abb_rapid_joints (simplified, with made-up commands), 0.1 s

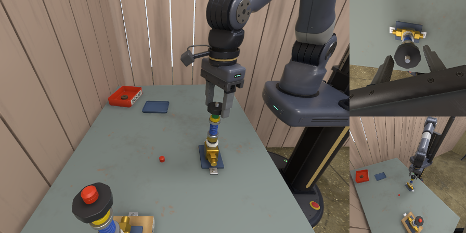R joints -36 39 73 1 68 10, 468 301 196, -1 1 -100, 44 -90 -1, 62. Torso joints 517. Base. Camera 567 712 444, 4 -83 -56, -100 -2 -3
MoveAbsJ [-36.1,39.0,72.9,0.6,68.1,10.0], v10, fine, tool0;
g_MoveTo 61.8;
Set_torso [516.6];
Set_base [0.0,0.0,0.0];

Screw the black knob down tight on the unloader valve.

MoveAbsJ [-36.2,39.2,72.5,0.4,68.6,-17.5], v20, fine, tool0;
Set_base [-0.1,0.1,0.0];
